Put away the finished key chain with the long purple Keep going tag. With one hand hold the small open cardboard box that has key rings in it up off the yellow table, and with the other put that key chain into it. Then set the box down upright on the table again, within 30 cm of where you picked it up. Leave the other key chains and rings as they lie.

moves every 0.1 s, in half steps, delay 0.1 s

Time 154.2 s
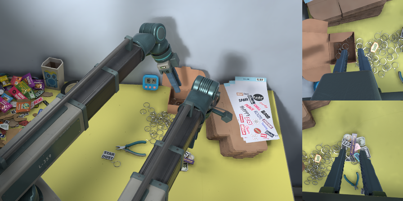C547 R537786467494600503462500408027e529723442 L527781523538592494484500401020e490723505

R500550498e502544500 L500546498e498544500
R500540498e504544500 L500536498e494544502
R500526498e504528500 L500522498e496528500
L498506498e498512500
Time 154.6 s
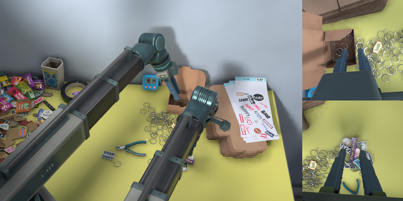C547 R537795467494600503462500408027e529733442 L527791523539592494484500401020e490733505

hold
hold
hold
R502498494500504500500 L502496494500500498500
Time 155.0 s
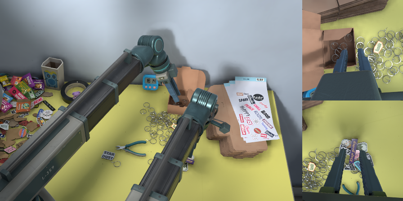C547 R537797467494600503462500408027e529734442 L527792523539592494484500401020e489734505

R505498488500506502500 L503494488500502496500
hold
R500496496500502500500
hold
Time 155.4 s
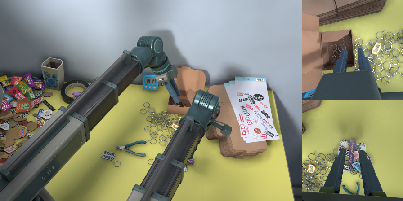C547 R538797465493600503459500409027e530734441 L527792522541591493483500401020e489734504

hold
L500496498
hold
R500502498 L500500498
R500514498e500518500 L500514498e502518500
R500532498e500534500 L500532498e502534500
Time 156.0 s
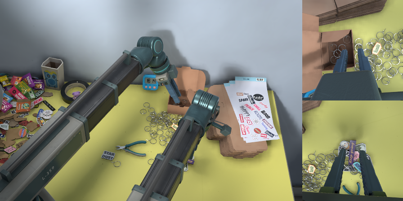C547 R538798465493600503459500409027e530734441 L528792522541591493483500401020e489734504

R500546498e500544500 L500544498e504544500
R500548498e500546500 L498548498e504546500
R498544498e500546500 L498544498e500546500
R498532498e500536500 L498532498e500536502
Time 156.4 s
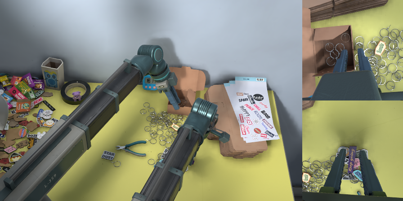C547 R538807465493600503459500409027e530743441 L528802522540591493483500401020e489743504

R498514498
hold
hold
hold
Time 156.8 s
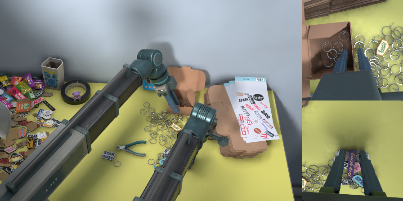C547 R537810465493600503459500409027e530748441 L527805522541591493483500401020e489748504

hold
R500496500500500500497 L500496498500500500497
hold
R500496498
R500496498500500500497 L500496500500500500497
hold
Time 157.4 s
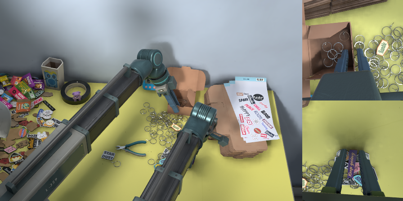C547 R537810466493600503459500409024e530748441 L528805522541591493483500401017e489748504

R500496498500500500497 L500496498500500500497
hold
R498496498500500500497 L498496498500500500497
hold
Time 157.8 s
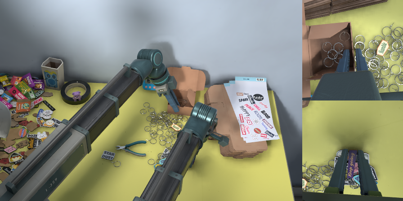C547 R538810465493600503459499409019e530748441 L528805522541591493483500401012e489748504

R500496498500500500497 L500496498500500500497
L500496498
R500496498500500500497
hold
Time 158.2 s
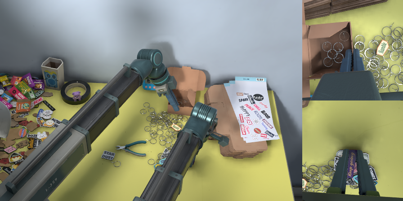C547 R538810465493600502459499409015e530748441 L528805522541591493483500401003e489748504

R498496500500500500497
hold
R500496498
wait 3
R500486498e498490498 L500488498e502490498
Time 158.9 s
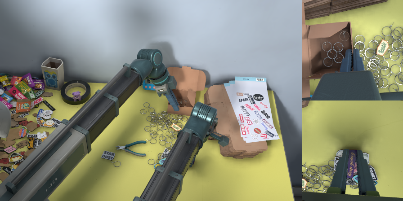C547 R538810465493600502459499409014e530748441 L528805522541591493483500401003e489748504

R500470498e498474498 L500470498e502474498
R498454498e498460498 L500454498e500460500
R498442498e500454498 L498442498e496454500
R500438498e500454498 L498438498e494454500
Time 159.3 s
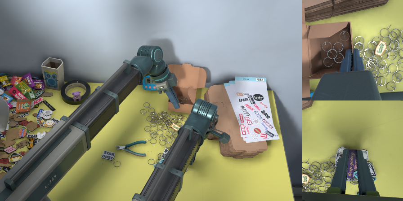C547 R538805465493600502459499409014e530743441 L528800522541591493483500401003e489743504

R500438498e500454498 L500440498e494454500
R500444498e498456500 L500448500e502456500
R498458500e496460500 L500460500502500504500e508460498
hold
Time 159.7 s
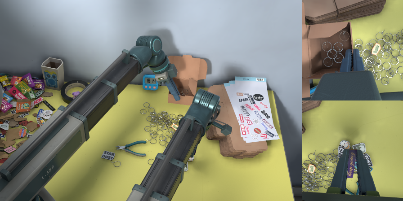C547 R538795465493600502459499409014e530733441 L528790522542590493483500401003e488733504

R500494498
hold
hold
hold
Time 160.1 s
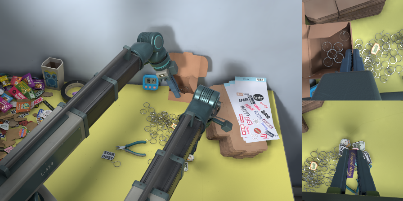C547 R538793465493600502459499409014e530730441 L528788522541591493483500401003e489730504

hold
R498496502504514504500
R498494504508528510500
R498490508511544517500
